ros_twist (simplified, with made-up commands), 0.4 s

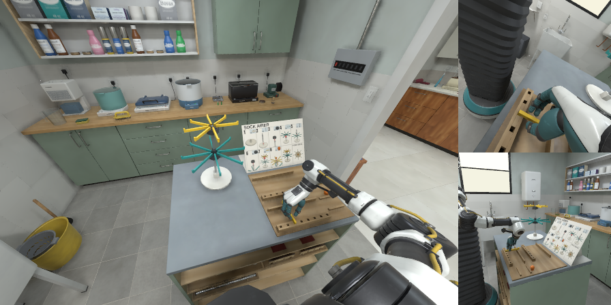R 291 -464 53, -20 4 -98, 20 98 0, 17, tips 15 31 125, 24 62 125, 7 63 125, -10 40 66, -21 39 59. Base. Camera 68 -44 692, 72 -34 -60, -43 -90 0

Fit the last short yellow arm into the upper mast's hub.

twist: {linear: {x: 0.001, y: 0.000, z: -0.013}, angular: {x: 0.01, y: 0.01, z: 0.00}}
gripper: {position: 0.017}
thumb: {thumb_x: 0.000, thumb_y: 0.000, thumb_z: 0.000}
index: {index_x: 0.000, index_y: 0.000, index_z: 0.000}
middle: {middle_x: 0.000, middle_y: 0.000, middle_z: 0.000}
ring: {ring_x: 0.000, ring_y: 0.000, ring_z: 0.000}
little: {little_x: 0.000, little_y: 0.000, little_z: 0.000}
cmd_vel: {linear: {x: 0.000, y: 0.000}, angular: {z: 0.000}}
